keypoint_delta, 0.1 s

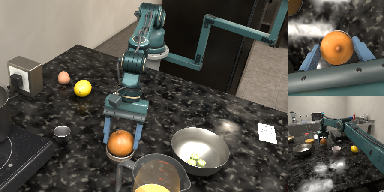R 8 601 662, -6 94 -33, -99 0 17, 72. Camera 672, 7 56 83, 99 -12 0

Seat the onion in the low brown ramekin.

R500508500490500502510500498
